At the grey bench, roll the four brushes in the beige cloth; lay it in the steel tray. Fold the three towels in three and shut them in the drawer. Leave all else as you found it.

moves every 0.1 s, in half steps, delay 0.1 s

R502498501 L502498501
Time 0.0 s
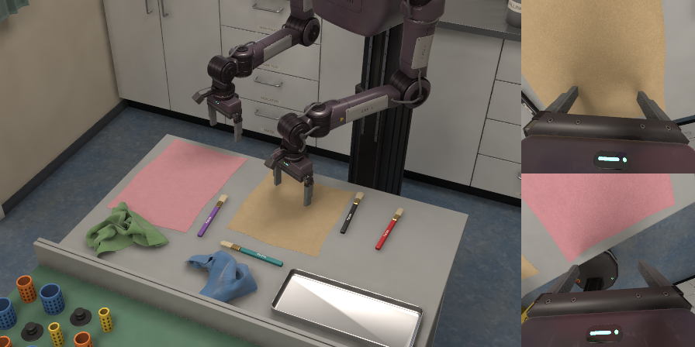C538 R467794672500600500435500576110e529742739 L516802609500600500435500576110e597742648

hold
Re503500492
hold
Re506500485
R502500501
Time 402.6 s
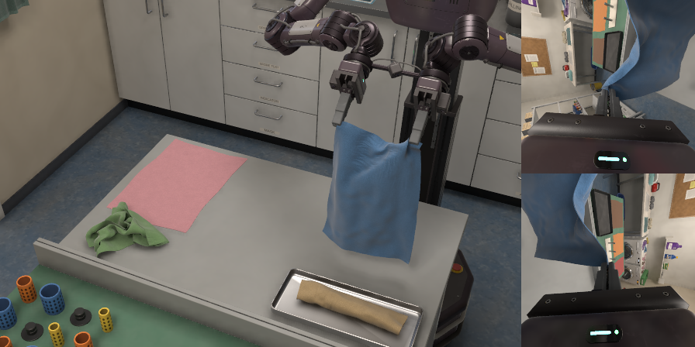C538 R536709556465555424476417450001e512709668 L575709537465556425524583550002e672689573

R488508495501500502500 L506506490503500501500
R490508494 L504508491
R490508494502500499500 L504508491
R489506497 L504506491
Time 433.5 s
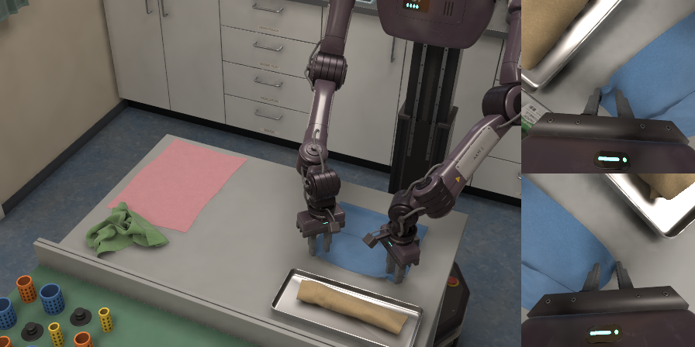C538 R531806556500600498406499465025e539723640 L574806533499600498466501594025e636709574

R506504506500500500496 L503504505500500500497
L502506508
R504506507501500502497 L504504507500500500496
R506506506 L504504507
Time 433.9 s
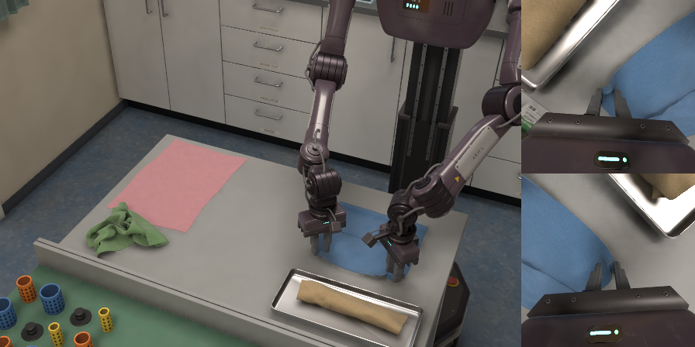C538 R531806556500600498406499465018e540723641 L574806534499600499466501594018e636709575

R506506506500500500496 L504504507499500498496
hold
R504506507500500500496 L504506507500500500496
R507506508 L504506507
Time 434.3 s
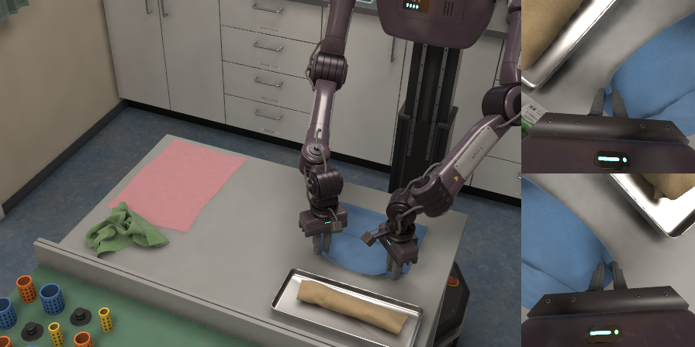C538 R532806556500600498406499466011e540724641 L574806535499600498466501594010e636710575

R505506509502500499497 L504506507500500500497
R504506507 L504504507
R504506507501500502497 L506504506
L506506506
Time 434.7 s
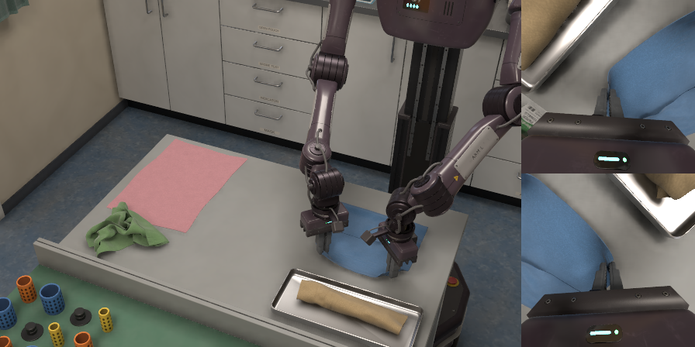C538 R533806556500600498406499466002e540724641 L574806535499600498466501594004e637710575

R502506508 L506506506499500498495
R504506507 L505506509
hold
R504508507
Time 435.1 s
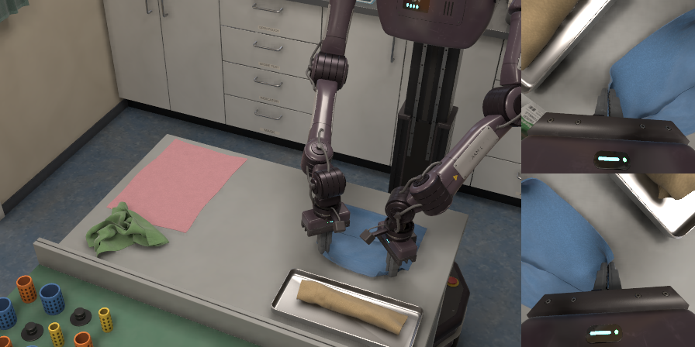C538 R533806556499600498406499466002e540724642 L573806536499600498466502594003e637710576

hold
R502506508
hold
L505504504
hold
R501508506 L505506504
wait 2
R502492508498490501500 L506490506498510501500
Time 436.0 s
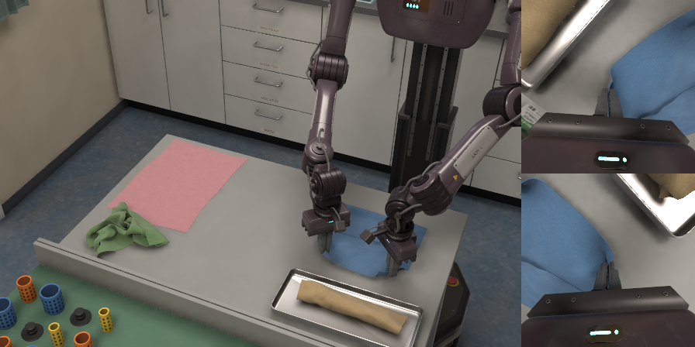C538 R534806556499600498406499466002e540724642 L573806536499600498466502594003e637710576

R503476510497480502500 L507472508496520500500
R503464510495476503500 L506462510496522500500
R505462513496476505500 L508462514496522500500
R506466515497476504500 L508466514494524501500
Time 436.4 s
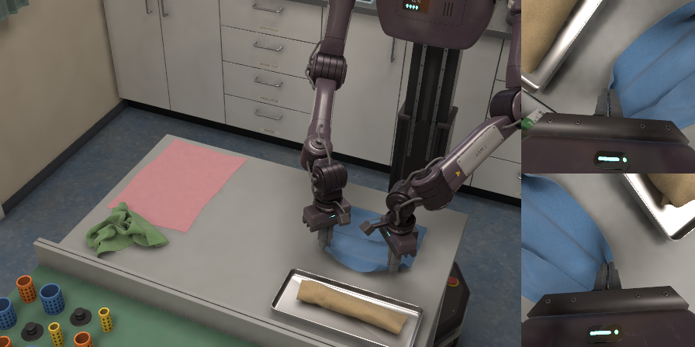C538 R534802557498600496411496455002e540726646 L574802537498600496477504597003e642712575

R507470512497474504500 L508468514494524501500
R507472517496474505500 L510472517496526500500
R510474522494474506500 L512474521495526498500
R513478527496474505500 L515476526493526499500
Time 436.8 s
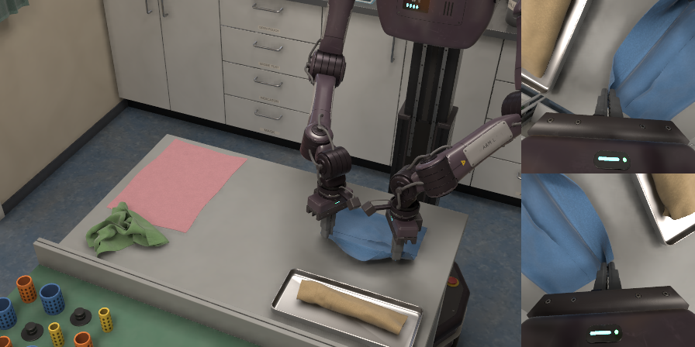C538 R535795560496600492421492439002e540727651 L576795540496600492495508600003e649712574

R514480529496474505500 L515478531493528499500
R512482530497474506500 L517482530493526499500
R513486532497474506500 L517486530493526499500
R513490532497474506500 L517490530493526499500
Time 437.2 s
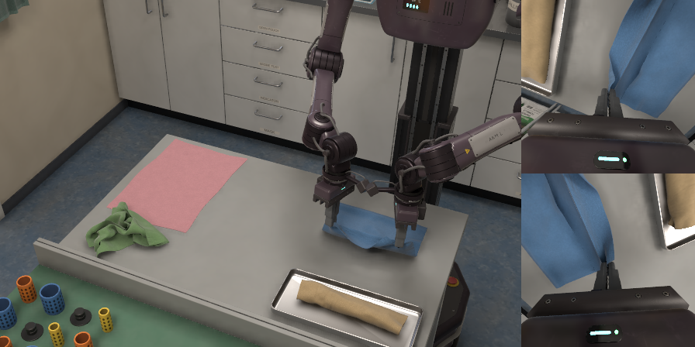C538 R538791566494599487435487425002e539729659 L578790546494599487515513598003e656713575

R513492532497476506500 L517492531492524498500
R511494533497476506500 L517494531492524498500
R516496532497474506500 L514494533492526498500
R516500532497476506500 L517498534492526498500
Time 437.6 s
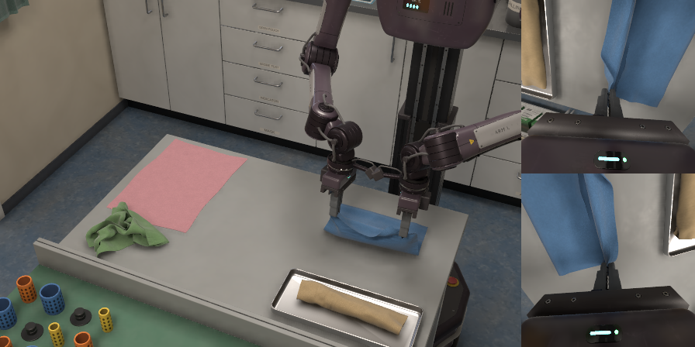C538 R541789573492598483451482415002e536729667 L582788552492598483534519592003e663713575

R516502532495476507500 L517502534492524498500
R516504532496474509500 L517506534492524498500
R516506532498474508500 L516506532492524498500
R515508531498476508500 L515508531491526496500
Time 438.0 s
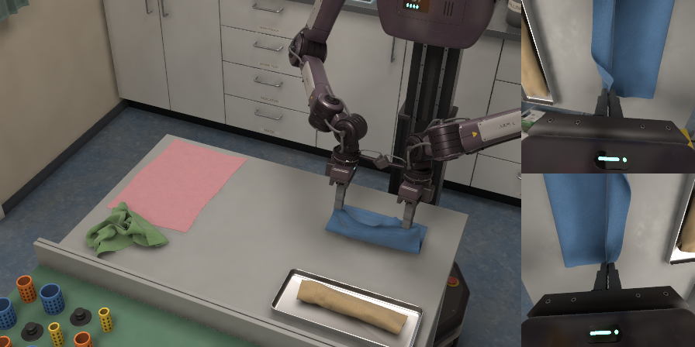C538 R545789579490597479470477408002e527726673 L585789560490597479551523583003e669712576

R514510529498474508500 L514510529491526496500
R513512527496474509500 L516514528491526496500
R512516525496474509500 L515518526491526496500
R511520524497474511500 L511520524491526496500
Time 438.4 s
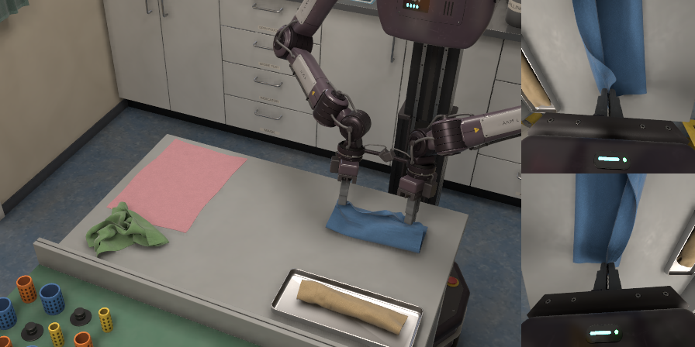C538 R547792586488596475490473404002e516721676 L588791566489596474566527570003e673710575

R509522520499474510500 L508522518491526496500
R509524516499474510500 L508524514491526496500
R507528512497474511500 L507528512490526494500
R505530509497474511500 L506530510490526494500
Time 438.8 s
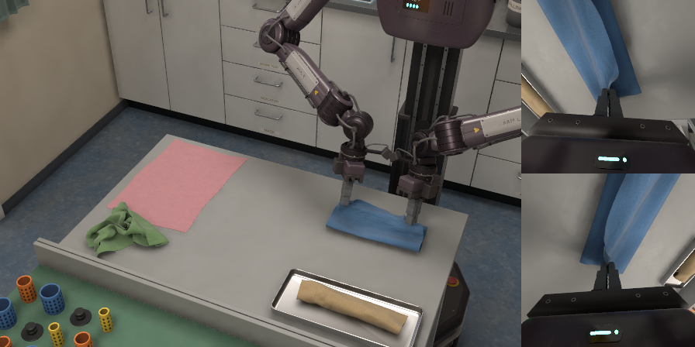C538 R550797590486595470511472405002e508715674 L590797570487594470580528553003e675707572

R502530508499476510500 L503530510491524496500
R501518506499486507500 L503518505494516497500
L504504503497506499500
L503498501
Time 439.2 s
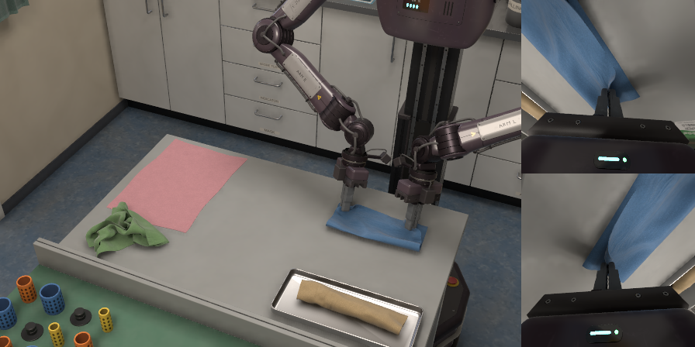C538 R550802591485593467528472408002e504712669 L591802572485593466588528538003e672705569

hold
hold
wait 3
L502502499
hold
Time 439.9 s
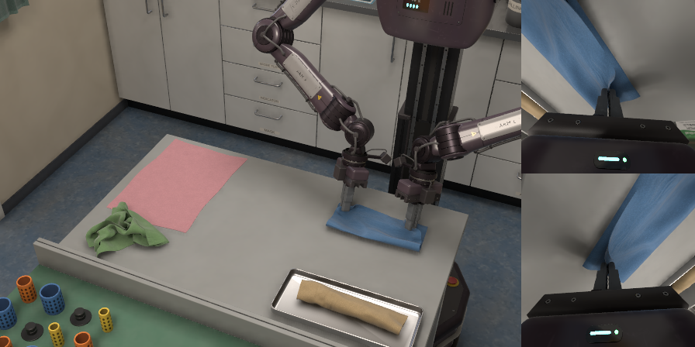C538 R550802591484593467528472408002e504712669 L591802571484593466588528538003e672705569

hold
hold
R499498507500498500514 L506498503500500500514
R498496513500498500528 L512496505500500500528
R497496515 L515494506
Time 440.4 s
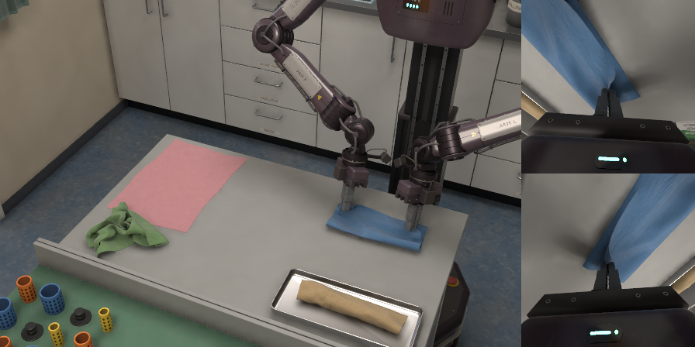C538 R550802591485593467528472408002e504712670 L591803571484593466588528538003e672705569

R499496514500500500529 L513494507500500500527
R499496514 L511496508
R498496513500500500508 L511496508500500500507
R497496511 L512496505
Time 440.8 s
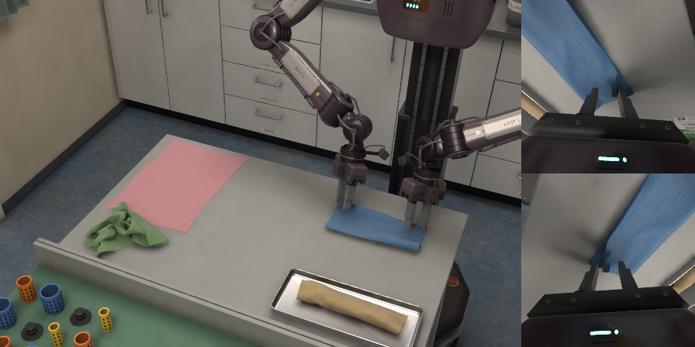C538 R549802594485593467529472408037e502710671 L594802572484593467588528538037e674704569

R499496510 L512496505
R499496507
hold
hold
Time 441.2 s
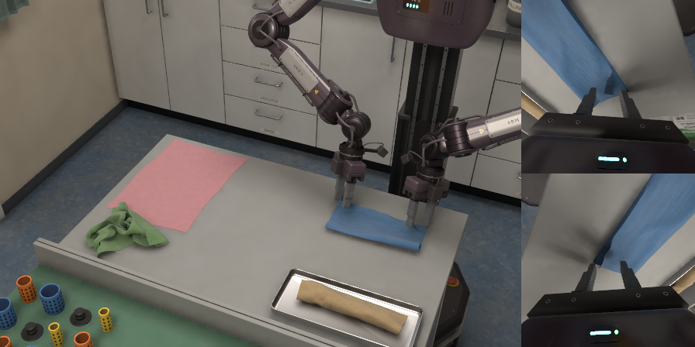C538 R549801596485593467529472408044e501709673 L596801573484593467588528538044e676703568

hold
hold
R499472510504508495500 L512470505506494499500
R495446519510516490500 L521444509514486497500e532504517
R492442518509522491500 L522440506513478499500e526508518
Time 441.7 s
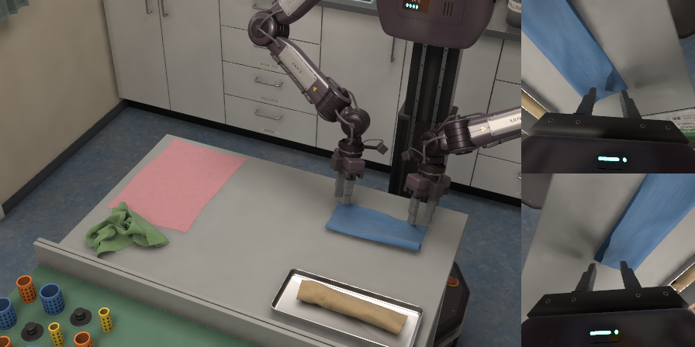C538 R548797597486594470524473407044e501709674 L597797574486594469587526542044e678703569

R492452511504528491500 L514450501511472503500
R495458503503530489500 L508456498509470504500
R494460501504528491500 L507460496509472504500
R494466501504528491500 L505466497509472504500
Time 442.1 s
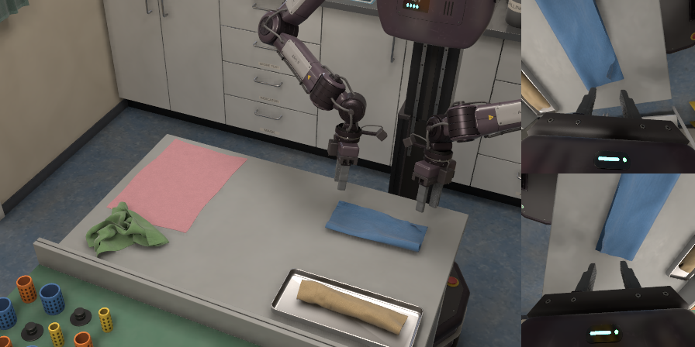C538 R546786599488596476502476403044e508714683 L600786574489596475576524560044e682705573

R497472502502530492500 L506474499509470504500
R498480501502530492500 L503480501509470504500
R497486499502526492500 L501486502508474502500
R498494501502516495500 L501494502505484502500
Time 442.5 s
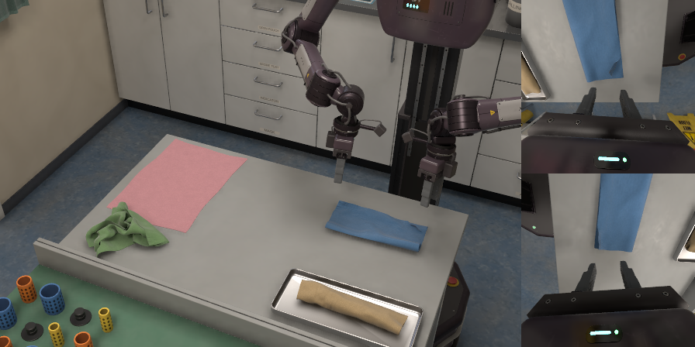C538 R545781599490597480480478405044e524723686 L601781573491597480560522577044e682708575

hold
hold
hold
hold
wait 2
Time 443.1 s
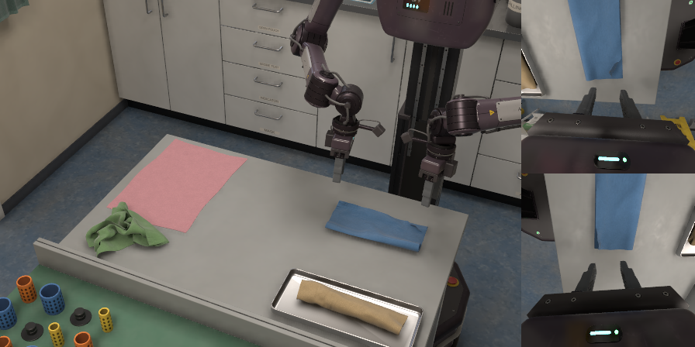C538 R545780599491598481475479405044e530725686 L601780573491598481556521580044e681708576

hold
L486502499501512497496
L471508498503526494492
L470514499505532493500
L473518497505532493488
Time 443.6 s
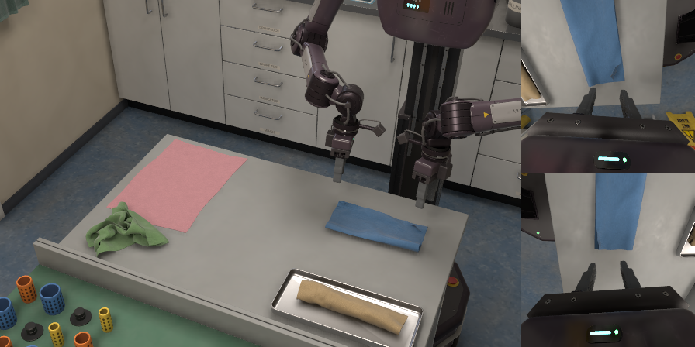C538 R545780599491598481475479405044e530725686 L597782573492598484567517572044e677709574

L477520499506530494500
L479522500506530494496
L485526502503530494500
L489528501503530494496
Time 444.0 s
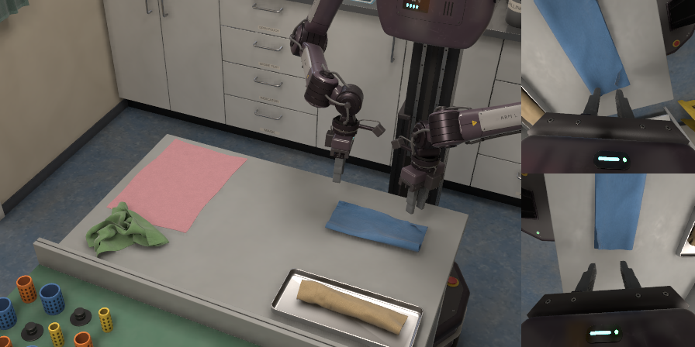C538 R545780599491598481475479405044e530725686 L591787572494599490583511555028e670709572

L493530499503528494500
L497534502504526495500
L498542501
L502550503500504500500
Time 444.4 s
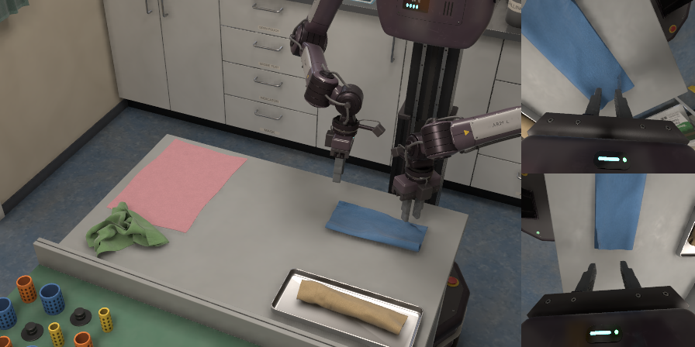C538 R545780599491598481475479405044e530725686 L590794572497600493592506538024e666709572

L505544504
L505532504500500500500
L507516505
L512506509
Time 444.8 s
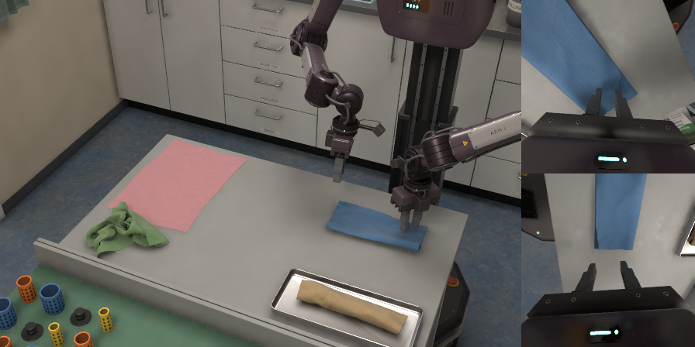C538 R545780599491598481475479405044e530725686 L590803572497600493593505537024e665711573

L519502510
L524500510
L528498510
L526498510
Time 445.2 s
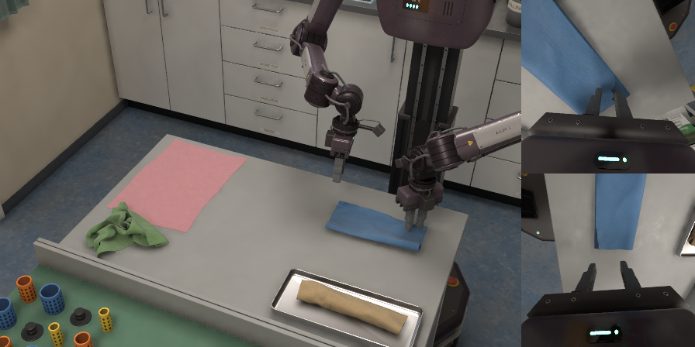C538 R545780599491598481475479405044e530725686 L595804574497600493593505538024e669711574

L524500510
L522500511
L524500510
L524498510
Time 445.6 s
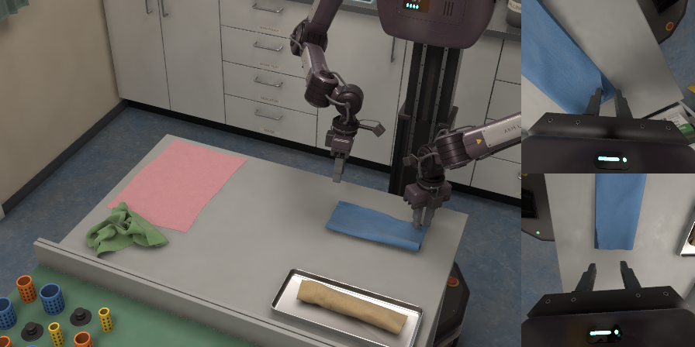C538 R545780599491598481475479405044e530725686 L600804576497600493593505538024e674710574

L522500511
L517498509500498500503
L515484506497488504500
L510468506494478506506
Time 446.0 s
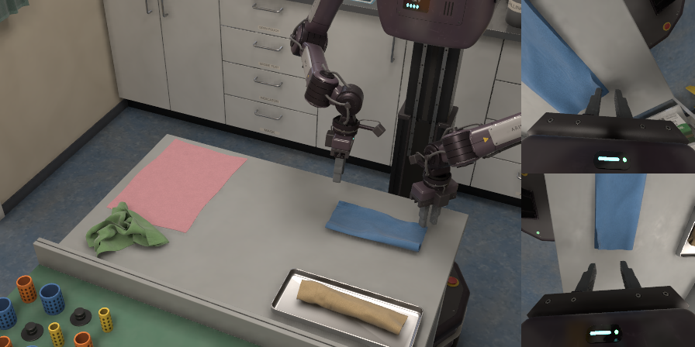C538 R545780599491598481475479405044e530725686 L604803577497600493592506539024e678709575

L509448504492472507500
L505436502492472507500
L504456503496482505500
L501484502
